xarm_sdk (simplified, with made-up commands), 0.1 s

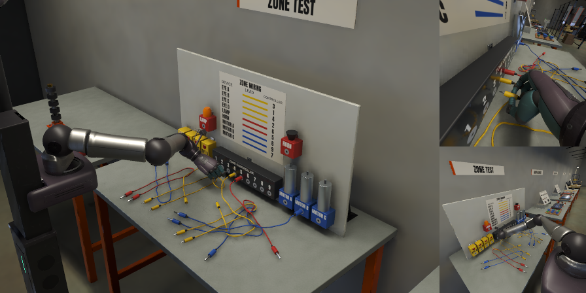R 672 -158 50, 49 -17 -85, -5 -98 17, 1, tips 18 35 106, 19 56 108, 6 45 62, -10 43 56, -22 42 51. Base. Camera -443 -1529 1077, 56 70 -45, 77 -64 -2
arm.set_servo_cartesian([672.4, -157.5, 49.9, 168.8, -29.5, 2.4])
arm.set_gripper_position(5)
arm.move_thumb(17.7, 35.0, 106.1)
arm.move_index(18.5, 56.0, 108.2)
arm.move_middle(6.4, 45.2, 62.4)
arm.move_ring(-10.2, 42.9, 56.3)
arm.move_little(-21.9, 41.7, 51.2)
base.move(0.0, 0.0, 0.0)

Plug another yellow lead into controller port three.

arm.set_servo_cartesian([679.4, -155.6, 49.0, 168.8, -29.5, 2.4])
arm.set_gripper_position(0)
arm.move_thumb(21.6, 56.8, 92.6)
arm.move_index(23.5, 35.0, 92.3)
arm.move_middle(6.4, 44.6, 63.0)
arm.move_ring(-10.3, 43.2, 56.1)
arm.move_little(-21.2, 40.8, 52.0)
base.move(0.0, -0.3, 0.0)
